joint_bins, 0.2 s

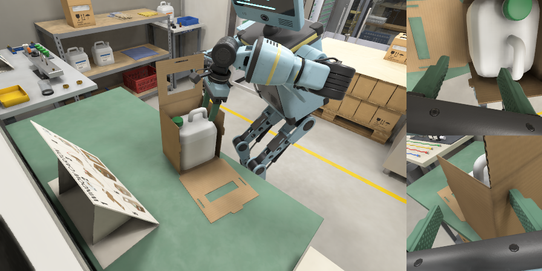R joints 95 14 -69 109 -132 41 22, 481 170 1011, 31 90 -31, 95 -32 1, 90. L joints -23 125 66 92 -69 87 32, 543 340 1073, 15 -10 -98, -5 -99 10, 66. Torso joints 375. Base. Camera 797 963 1503, -28 -73 -63, -94 32 4

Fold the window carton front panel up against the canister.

129 128 128 128 128 128 128 209 128 100 131 129 127 124 72 164 127 128 128 128
